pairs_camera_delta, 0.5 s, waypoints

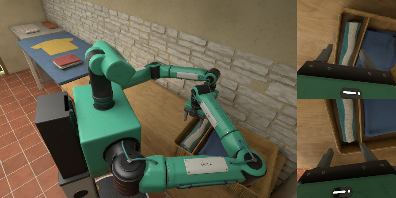R 245 130 978, -4 78 62, 79 40 -46, 77. L 350 36 1100, -2 78 62, 79 39 -47, 77. Base. Camera 915, 4 -78 -62

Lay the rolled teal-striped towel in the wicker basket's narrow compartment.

R: position x=-52 y=-3 z=-25 rotation rx=+0.0 ry=+0.3 rz=+0.3 grip=+7 | L: position x=-101 y=-28 z=+5 rotation rx=-0.4 ry=+0.3 rz=+0.8 grip=+7 | base forward=+0 left=+0 turn_left=+0.0
